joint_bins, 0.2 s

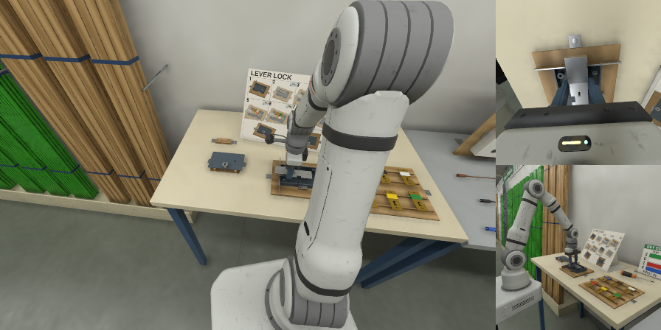R joints 13 16 126 0 37 -86, 454 -95 926, 1 -1 -100, 96 -29 1, 36. Torso joints 477. Base. Camera 1 137 1506, 66 -11 -75, -16 -99 0

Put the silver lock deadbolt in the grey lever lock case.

128 128 129 128 127 128 0 128 128 128 128
